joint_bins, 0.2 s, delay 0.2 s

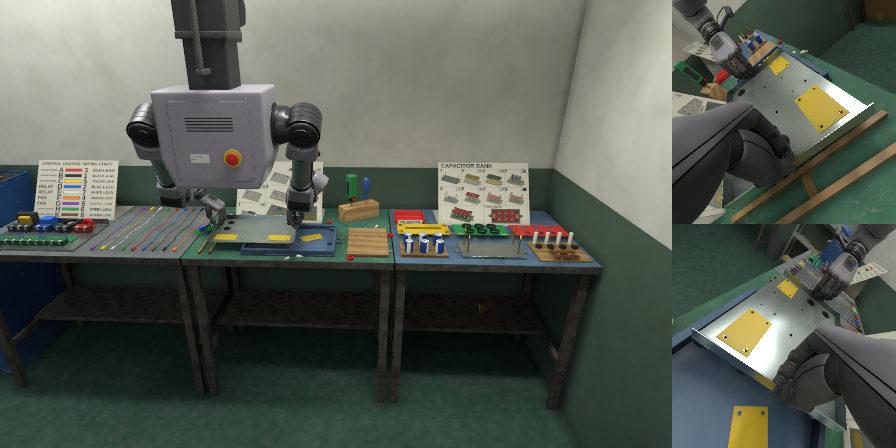R joints 28 -8 66 28 -92 -85, 526 -106 850, -1 -3 -100, 0 100 -3, 0, tips 15 42 124, 21 52 124, 5 53 125, -11 53 121, -29 50 110. L joints 30 9 63 43 -96 -93, 526 251 849, 0 2 -100, 2 100 2, 0, tips 16 -42 124, 21 -52 124, 5 -52 126, -11 -52 122, -29 -49 109. Torso joints 552. Base. Camera -1154 -393 1599, 91 6 -40, 6 -100 -1

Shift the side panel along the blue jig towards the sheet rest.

129 127 120 128 135 125 0 128 128 128 128 128 128 128 128 128 128 128 128 128 128 128 130 128 119 127 133 123 1 128 128 128 128 128 128 128 128 128 128 128 128 128 128 128 128 128 128 128
